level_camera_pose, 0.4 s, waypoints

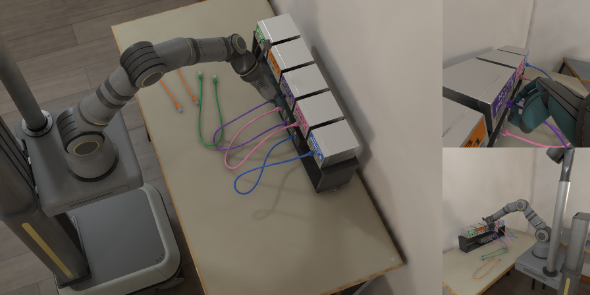R 202 1400 870, 57 81 18, 29 1 -96, 0, tips 13 31 90, 15 50 93, 6 38 53. Base. Camera 2351, 2 89 45, 100 -2 0
R551850467557581518529501404000t500500500i500500500m500500500 B500500500

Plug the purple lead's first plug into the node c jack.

R550851467556580518530501404001t507526478i508471473 B501500500
